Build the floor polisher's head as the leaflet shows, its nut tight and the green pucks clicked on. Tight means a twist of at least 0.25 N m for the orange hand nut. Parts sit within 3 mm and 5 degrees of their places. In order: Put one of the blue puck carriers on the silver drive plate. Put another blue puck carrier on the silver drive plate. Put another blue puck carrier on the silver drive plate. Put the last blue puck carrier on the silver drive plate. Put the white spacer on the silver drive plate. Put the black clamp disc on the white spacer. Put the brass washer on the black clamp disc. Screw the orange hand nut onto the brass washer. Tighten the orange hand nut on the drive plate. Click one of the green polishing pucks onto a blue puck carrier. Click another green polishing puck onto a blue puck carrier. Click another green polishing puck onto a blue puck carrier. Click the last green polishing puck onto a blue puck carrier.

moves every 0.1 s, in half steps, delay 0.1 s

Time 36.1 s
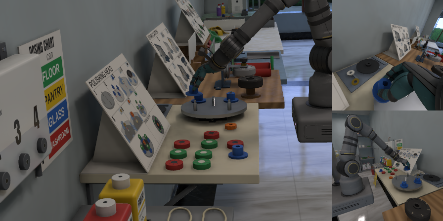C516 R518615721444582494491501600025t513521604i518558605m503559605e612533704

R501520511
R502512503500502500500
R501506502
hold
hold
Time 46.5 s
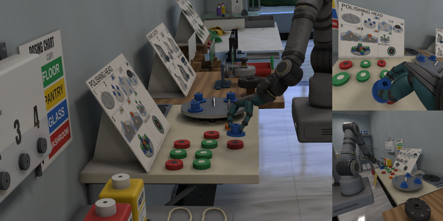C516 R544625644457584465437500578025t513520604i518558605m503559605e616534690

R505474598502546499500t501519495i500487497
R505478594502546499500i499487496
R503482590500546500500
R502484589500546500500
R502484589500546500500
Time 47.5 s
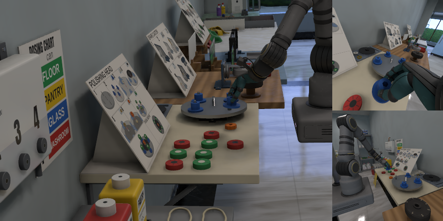C516 R546617687446584501503500600025t512520604i518557605m503558605e621531701

R502492605502544499500t503519494
R502498605500540500500
R503500597500534500500
R502506584500524500500
R501508566502516499500
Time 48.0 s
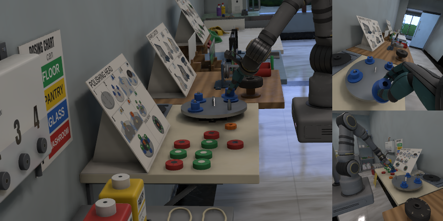C516 R548616710449584518533501594025t513521604i518558605m503558605e621530704

R501512543
R499512523500504500500
R500510509
hold
R499502503
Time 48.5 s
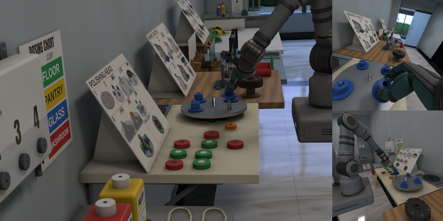C516 R548619718450584521538500592025t513521604i518558605m503558605e619531705

hold
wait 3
R498500501499500498500
R498502501498498492500
R497502502498496488500
R497504502497494486500
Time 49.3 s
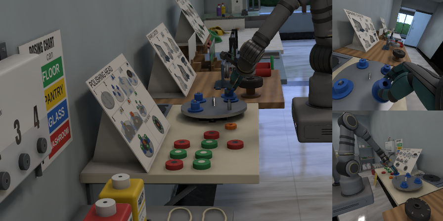C516 R548619718453586519537500593025t513521604i518558605m503558605e619531704

R497504502498496488500
R497508502t501519495
R499512503
R499514503
R501512502
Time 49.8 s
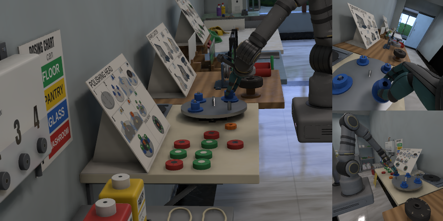C516 R547621718457589518536499593025t512520604i518557605m503558605e617531704

R498512501
R498512501
R498514501
R501514502
R501514502
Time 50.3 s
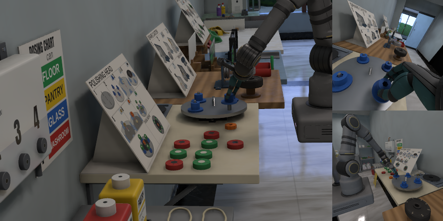C516 R547625718457589518536499593025t512520604i518557605m503558605e615532702

R501512502
R498512501
R498512501
R499512503
R501512502
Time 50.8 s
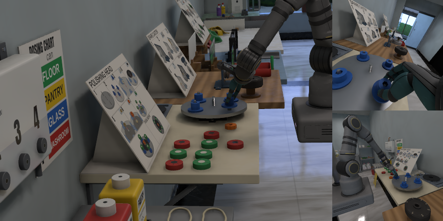C516 R547628718457589518536499593025t512520604i518557605m503558605e613532701

R501512502e495502487
R498514501
R498514501
R499510503
hold
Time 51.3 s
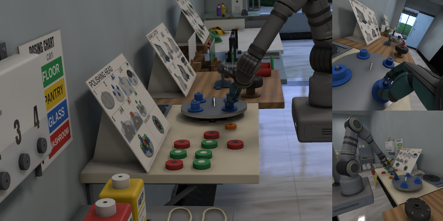C516 R547631718457589518536499593025t512520604i518557605m503558605e611533699

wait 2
Rt500510498i500494499m501497499
R500498500t499500500i500499500m500499500
R498490501t500499500i500501500m500501500
R497480502t500499500i500502500m500502500
R487464505500496500500t500499500i500502500m500502500
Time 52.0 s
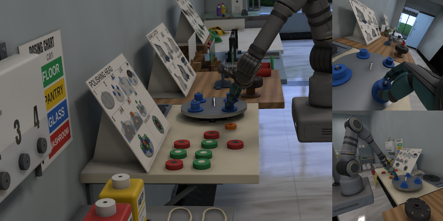C516 R547630718457589518536499593028t512518605i518559605m503559605e612533699

R473452509499492503500t500498500i500503500m500503500
R444452516500484504500t500492500i500508500m500508500
R420460520502474508500t501487500i500513500m500513500
R403474523503466510500t501484500i500516500m500516500
R398486526501460511500m500511500
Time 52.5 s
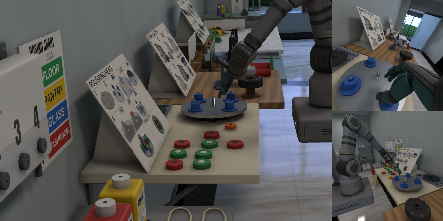C516 R536620721453587512524499597049t513509605i518570606m503571606e613532702

R400496527500458512500
R405500527501456513500
R406504526499456514500
R407508523498456513500
R407510523498456513500
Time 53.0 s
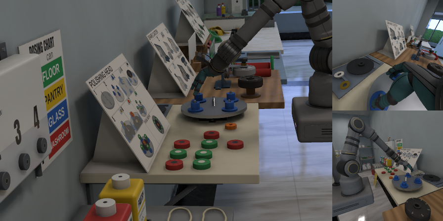C516 R514620726444583496492499600066t513500605i518579606m503579606e605535702

R407512523498456513500
R407514523495456512500
R407520523494458510500
R409524522495464507500
R408526520495468507500
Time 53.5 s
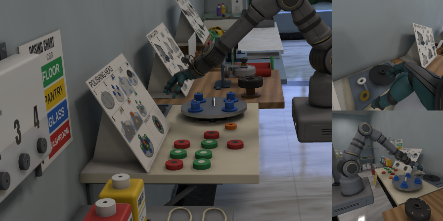C516 R492623730442577475459499591067t513499605i518579606m503579606e591543705

R418524517495474507500
R434522513494482506500
R455518505496490505500
R472516500
R487510498
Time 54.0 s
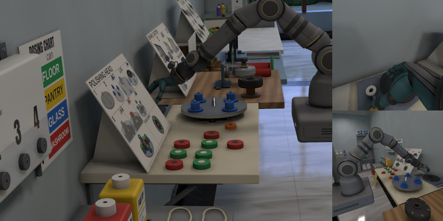C516 R477628733444574464445500584067t513499605i518579606m503579606e583551718

R495506499
R497502499500500500500
hold
R500500500
hold
